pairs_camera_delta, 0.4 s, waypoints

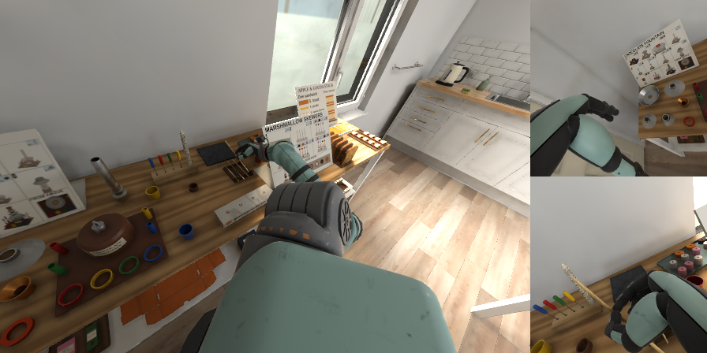R -117 -81 678, -93 36 11, -12 -56 82, 0, tips 14 32 90, 16 43 91, 5 37 56. L -406 121 -38, -10 72 69, 95 27 -15, 81, tips 13 10 103, 18 -89 104, 3 -90 105. Base. Head -73 42. Camera 618, 10 -72 -69

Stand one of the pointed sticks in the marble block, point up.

R: position x=-20 y=+85 z=-57 rotation rx=+4.4 ry=-23.4 rz=+11.6 thumb thumb_x=+0 thumb_y=+2 thumb_z=-1 index index_x=+0 index_y=-2 index_z=-1 middle middle_x=+0 middle_y=+0 middle_z=+1 | L: position x=+0 y=+1 z=+0 rotation rx=+0.1 ry=+0.0 rz=+0.0
